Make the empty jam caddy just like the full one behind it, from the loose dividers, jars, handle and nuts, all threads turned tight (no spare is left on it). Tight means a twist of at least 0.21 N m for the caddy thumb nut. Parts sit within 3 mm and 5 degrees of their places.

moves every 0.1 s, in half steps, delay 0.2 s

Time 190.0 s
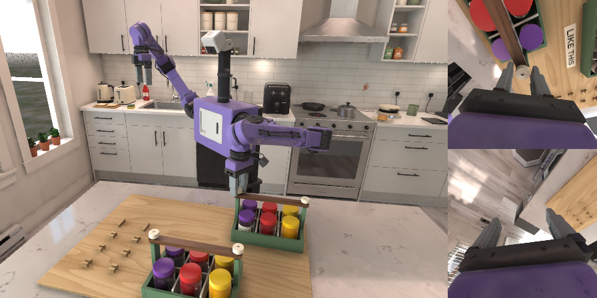C521 R406542571500600500561500421094e417524645 L514619456500600500445500417037e589578490

L500500500500370500500
L500500500502370499500
L498500501502378499500
L498500501500412500500
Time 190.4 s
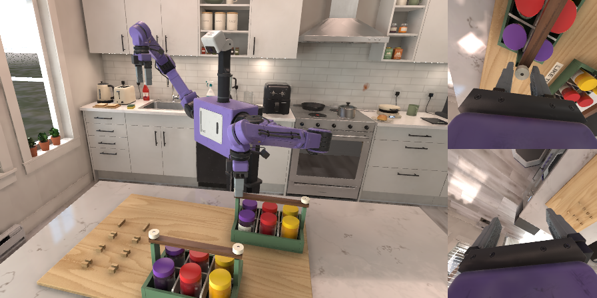C521 R406542571500600500561500421094e417524645 L514619456500600500522500402037e589580489

L500500500500460500480
L501500502500528500500
L501500502500582500500e503486505
L501500502500618500500
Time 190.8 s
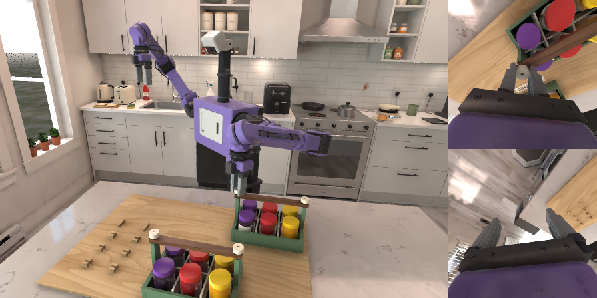C521 R406542571500600500561500421094e417524645 L514619456500600500552500414027e589581489

L501500502500628500500
L501500502500632500500
L501500502500630500500
L501500502500630500500e503484505
